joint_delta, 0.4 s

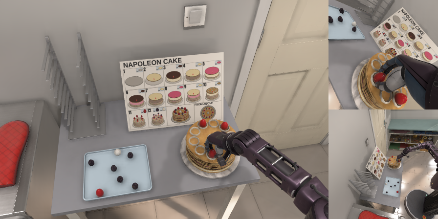R joints 93 64 -101 100 87 -44 3, 530 -239 924, 1 0 -100, 83 55 1, 21, tips 12 23 105, 21 56 106, 5 56 106, -9 34 52, -18 33 47. Torso joints 631. Base. Camera 43 -89 1721, 65 3 -76, 3 -100 -1

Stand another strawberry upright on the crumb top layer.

R495499499498497505499505t500496500i500503500m500503500r500500501l500500500 B500500500
